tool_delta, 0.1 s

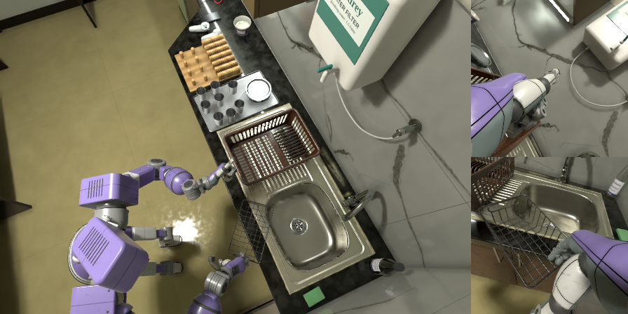R -48 1322 23, -25 93 26, 95 19 25, 82, tips 15 -2 124, 21 95 126, 4 96 125, -12 96 122. L -3 1153 353, 97 -5 -23, -23 5 -97, 0, tips 65 -95 80, 22 -40 60, 5 -39 60, -12 -37 51. Base. Camera 2293, -2 94 35, 100 2 0

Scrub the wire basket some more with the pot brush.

R495504500500507519499t500500500i500501499m500500500r500500500 L500500500500500500500t499499500i500497497m500496496r500498498 B500500500
